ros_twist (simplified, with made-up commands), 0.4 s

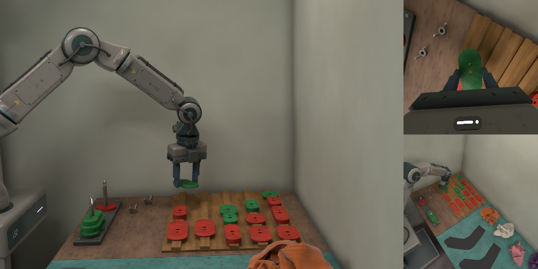R 590 233 86, -8 15 -99, 87 49 1, 51. Base. Camera 655 -1321 478, -1 99 -16, 100 0 -3

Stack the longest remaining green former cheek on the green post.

twist: {linear: {x: -0.097, y: -0.109, z: 0.022}, angular: {x: 0.01, y: -0.01, z: 1.91}}
gripper: {position: 0.042}
cmd_vel: {linear: {x: 0.000, y: 0.000}, angular: {z: 0.000}}
